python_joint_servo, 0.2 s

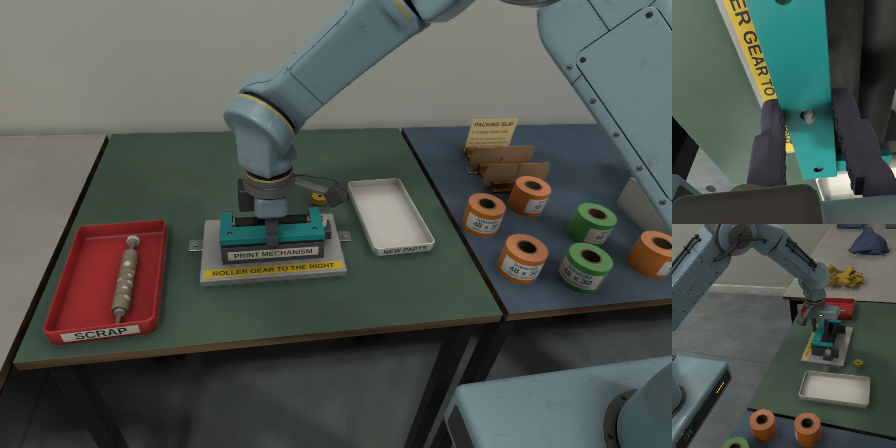R joints -37 46 16 93 -30 51 -41, 437 409 67, 0 -1 -100, 100 -2 0, 28. Torso joints 504. Camera -63 432 510, 75 -18 -64, -18 -98 7
arm.servo_j([-0.646, 0.802, 0.280, 1.631, -0.526, 0.883, -0.723])
arm.gripper.move(0.028)
torso.move(0.504)

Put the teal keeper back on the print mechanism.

arm.servo_j([-0.649, 0.811, 0.277, 1.630, -0.526, 0.873, -0.716])
arm.gripper.move(0.018)
